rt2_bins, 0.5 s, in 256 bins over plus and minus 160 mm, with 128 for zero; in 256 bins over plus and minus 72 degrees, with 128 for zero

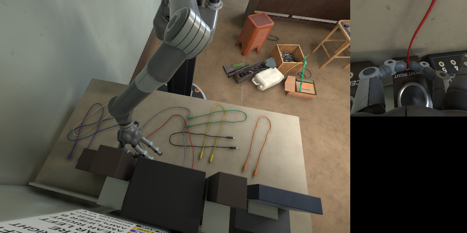R 695 -78 43, 54 20 -82, -5 98 21, 4, tips 0 -17 158, 30 125 156, 0 10 161, -30 122 160. Base. Camera 817 158 863, -42 -10 -90, -22 98 0

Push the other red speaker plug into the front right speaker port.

0 126 129 124 129 117 133 227 128 126 127 128 127 129 128 136 127 128 128 127 128 128 128
